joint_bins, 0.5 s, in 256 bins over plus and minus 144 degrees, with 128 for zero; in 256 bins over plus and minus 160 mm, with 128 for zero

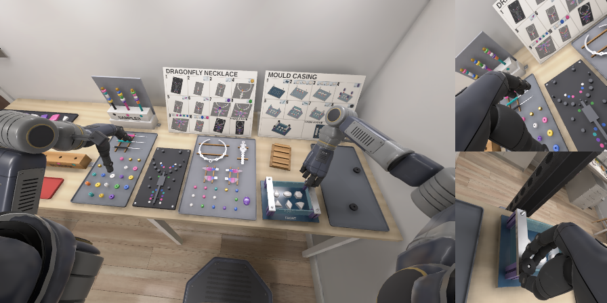R joints 42 72 -92 58 101 -107 -137, 448 -273 82, 0 0 -100, -91 41 0, 16, tips 15 32 124, 24 63 125, 5 63 125, -10 40 63, -21 39 56. L joints 89 53 -62 119 58 -92 9, 404 369 230, 0 0 -100, -100 0 0, 96, tips 15 12 123, 21 -106 124, 4 -106 125, -13 -107 122, -28 -104 102. Torso joints 661. Base. Camera 107 8 664, 60 5 -80, 9 -100 0

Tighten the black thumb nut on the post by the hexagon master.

145 123 131 140 130 146 165 2 128 131 126 128 126 127 128 127 127 128 129 125 127 129 126 128 128 128 128 128 128 128 255 128 128 128 128 128 128 128 128 128 128 128 128 128 128 128 128 128 128 128
